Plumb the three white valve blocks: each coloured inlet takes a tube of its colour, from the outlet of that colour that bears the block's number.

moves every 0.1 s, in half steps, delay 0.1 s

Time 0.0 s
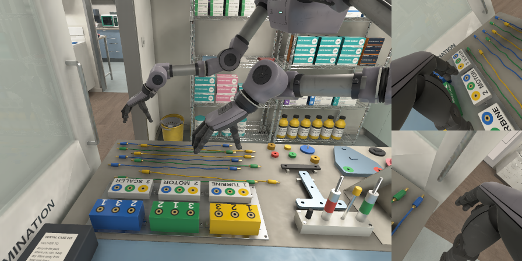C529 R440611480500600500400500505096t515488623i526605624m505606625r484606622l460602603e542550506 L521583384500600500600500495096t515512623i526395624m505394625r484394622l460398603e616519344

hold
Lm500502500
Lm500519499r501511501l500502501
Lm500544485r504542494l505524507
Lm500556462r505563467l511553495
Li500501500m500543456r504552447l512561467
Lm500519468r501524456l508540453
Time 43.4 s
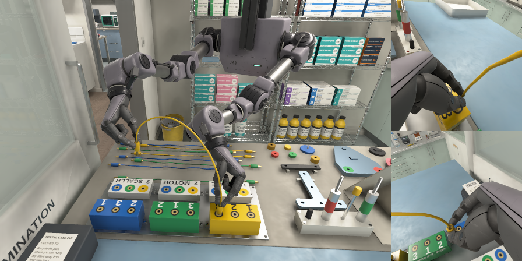C529 R465577376561570464439513422000t513535624i521557626m505545563r488543555l472540551e492552483 L522606354466570437407485533000t515460625i521446626m505456567r488459560l473462555e562577458

L501522504t501488496i499511496
Rt504509497i499492497 L501526504t501486495i499512495
L502530506t501485495i499513495
L502536508t501484494i499514494
L503540510t502482494i499515494
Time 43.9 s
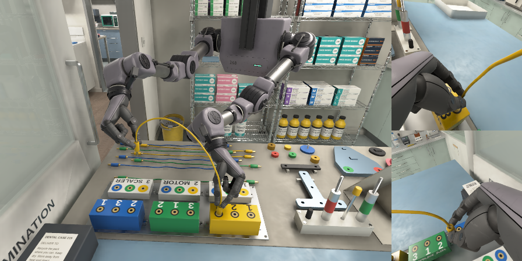C529 R465577376561570463439512422001t513535624i521557626m505545563r488543555l472540551e492552483 L522607354466569436407486534000t516461625i521446626m505456569r489459561l473461556e562578458

L505542509i499517493m500500499r500500499l500500499
L505544509t500481493i499518492
L504546507t499479492i498520491
L504548507
Lt499477491i498521490m500500499r500499499
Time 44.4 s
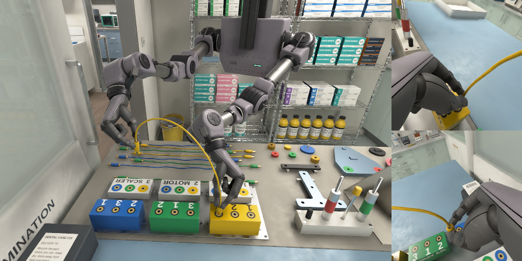C529 R465577376561570463439512422001t513535624i521557626m505545563r488543555l472540551e492552483 L522608354466568435407486534000t518461625i521445626m505456568r489459561l473461555e562579459

Lt499476490i498522489l500500499
Lt499475490i498523489m500500499
Lt500474489i498524488m500500499r500500499
L505544511t500473488i498525487m500500499
L506538513t500472488i498526487m500500499r500500499l500499499
Lt500471487i498527486m500500499
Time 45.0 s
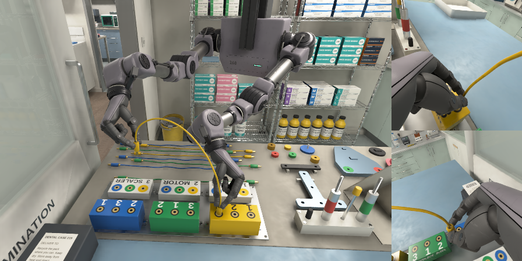C529 R465577376561570463439512422001t513535624i521557626m505545563r488543555l472540551e492552483 L522608354466568435407486534000t518460625i521445626m505456567r488458559l473461554e562580459

Lt501470486i498528485
Rt502509498 L506530507t502469485i498529484m500499499r500499499
Lt502468485i498530484m500499499l500500499
Lt502467484i498531483m500499499
L505526505m500500498r500500499
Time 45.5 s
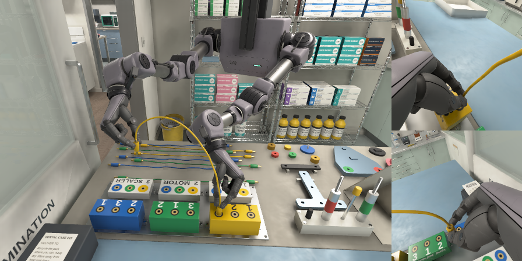C529 R465577376561570463439512422001t513535624i521557626m505545563r488543555l472540551e492552483 L522609355466569436407486534000t518460625i521446626m505455565r488458558l472460553e562580460

L503514503t502470486i498528485r500500498l500499499
L502504499t501472488i498525487
L501494496t501474489i498523488m500500499
L501488496t501476490i498522489
Lt502477491i498521490
